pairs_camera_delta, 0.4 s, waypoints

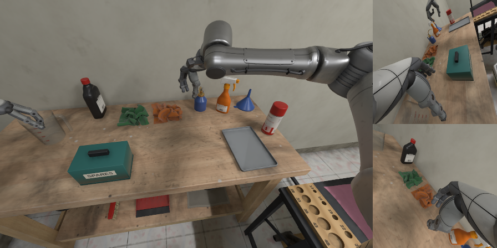R 12 -131 608, 0 74 67, -54 -57 62, 43, tips 14 21 134, 26 80 135, 7 80 135, -11 44 71. L -536 31 473, 0 74 68, -73 46 -50, 104, tips 9 10 133, 25 -112 135, 6 -113 135, -11 -113 131. Base. Head -8 42. Camera 735, 0 -74 -67

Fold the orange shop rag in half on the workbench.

R: position x=-1 y=-1 z=+6 rotation rx=-0.2 ry=+0.0 rz=+0.0 grip=+1 thumb thumb_x=+0 thumb_y=+0 thumb_z=+0 index index_x=+0 index_y=+0 index_z=+0 middle middle_x=+0 middle_y=+0 middle_z=+0 ring ring_x=+0 ring_y=+0 ring_z=+0 | L: position x=+0 y=-2 z=+5 rotation rx=-0.3 ry=+0.1 rz=-0.1 thumb thumb_x=+0 thumb_y=+0 thumb_z=+0 middle middle_x=+0 middle_y=+0 middle_z=+0 | base forward=+1 left=+0 turn_left=+0.0
